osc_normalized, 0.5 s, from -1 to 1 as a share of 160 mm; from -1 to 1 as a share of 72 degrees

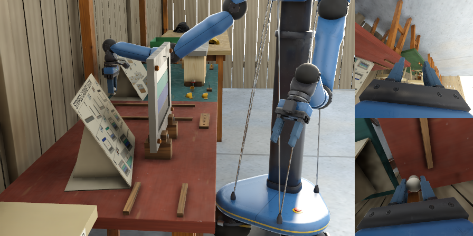R 317 -783 68, 0 0 -100, 91 42 0, 35. L 672 261 118, 61 -6 -79, 13 99 2, 48. Base. Camera 1797 662 555, -78 -55 -30, -57 82 -1

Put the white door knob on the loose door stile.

[0.005, 0.013, 0.037, -0.008, 0.005, 0.007, 0.97, 0.000, 0.000, 0.000, 0.000, 0.000, 0.000, -0.03, 0.000, 0.000, 0.000]
